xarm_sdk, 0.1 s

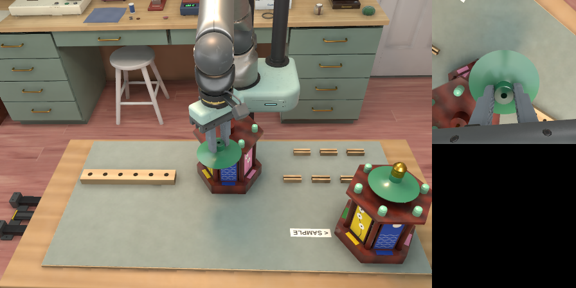R 565 -38 251, 0 0 -100, 64 -77 0, 25. Camera 1188 8 820, -74 -6 -67, -5 100 -4
arm.set_servo_cartesian([565.5, -38.4, 251.2, 180.0, -0.1, 39.9])
arm.set_gripper_position(193)

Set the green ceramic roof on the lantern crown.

arm.set_servo_cartesian([528.1, -28.8, 281.2, 180.1, 0.0, 40.0])
arm.set_gripper_position(1)
